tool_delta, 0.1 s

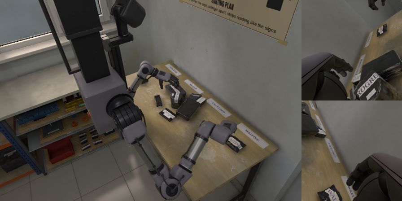R 322 919 733, 27 95 16, 37 -25 89, 29, tips 15 25 125, 22 69 125, 5 69 125, -11 40 66, -27 37 60. L 49 917 1168, 33 94 8, -89 28 36, 96, tips 15 12 123, 26 -106 124, 5 -106 125, -16 -106 122, -40 -102 103. Base. Camera 1075, -6 66 75, 100 9 0

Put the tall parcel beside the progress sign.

R501500500500500500499t500500500i500499501m500500500r500500501l500501500 L516478524502499495500t500499500i500500500m500500500r500500500l500500501 B500500500
